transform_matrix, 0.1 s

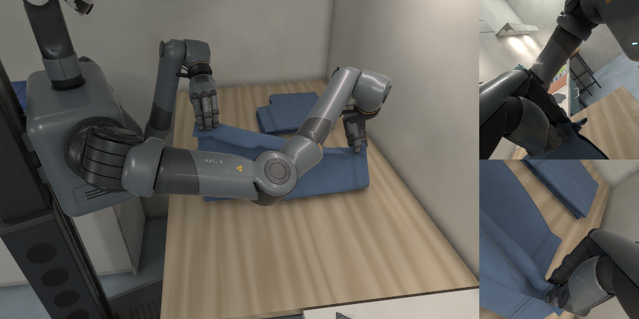R 721 -155 126, 8 -21 -98, 37 91 -17, 1, tips 17 32 124, 24 50 125, 6 51 125, -13 48 121. L 326 -15 239, -10 -44 -89, 20 87 -45, 0, tips 14 -36 123, 24 -50 125, 6 -51 125, -13 -48 121. Base. Camera 76 -790 705, 33 74 -58, 90 -44 -4
right matrix: -0.927 0.368 0.075 0.721 0.347 0.915 -0.207 -0.155 -0.145 -0.166 -0.975 0.126; gripper: 0.001; thumb: 0.017 0.032 0.124; index: 0.024 0.050 0.125; middle: 0.006 0.051 0.125; ring: -0.013 0.048 0.121
left matrix: -0.975 0.200 -0.100 0.326 0.223 0.872 -0.436 -0.015 0.000 -0.447 -0.895 0.239; gripper: 0.000; thumb: 0.014 -0.036 0.123; index: 0.024 -0.050 0.125; middle: 0.006 -0.051 0.125; ring: -0.013 -0.048 0.121
base: 0.000 0.000 0.000

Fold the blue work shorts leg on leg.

right matrix: -0.929 0.361 0.084 0.725 0.332 0.910 -0.249 -0.139 -0.166 -0.203 -0.965 0.123; gripper: 0.000; thumb: 0.021 0.065 0.111; index: 0.022 0.033 0.117; middle: 0.006 0.043 0.120; ring: -0.012 0.048 0.120
left matrix: -0.973 0.205 -0.108 0.333 0.232 0.867 -0.442 0.013 0.003 -0.455 -0.891 0.232; thumb: 0.020 -0.064 0.111; index: 0.022 -0.032 0.116; middle: 0.006 -0.042 0.120; ring: -0.012 -0.048 0.120
